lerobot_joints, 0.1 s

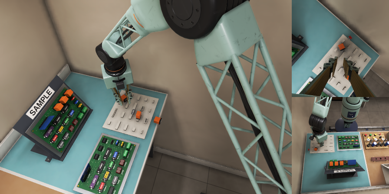R joints 30 38 100 -10 40 35, 703 -431 84, -2 -11 -99, -84 -53 8, 27. Torso joints 28. Camera 388 162 907, 20 -60 -77, -95 -31 -1
{"j1.pos": 30.0, "j2.pos": 38.1, "j3.pos": 99.8, "j4.pos": -9.7, "j5.pos": 40.2, "j6.pos": 34.8, "grip.pos": 15, "t1.pos": 27.6}

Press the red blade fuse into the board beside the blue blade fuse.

{"j1.pos": 32.1, "j2.pos": 40.7, "j3.pos": 95.1, "j4.pos": -14.2, "j5.pos": 40.5, "j6.pos": 53.4, "grip.pos": 15, "t1.pos": 27.6}
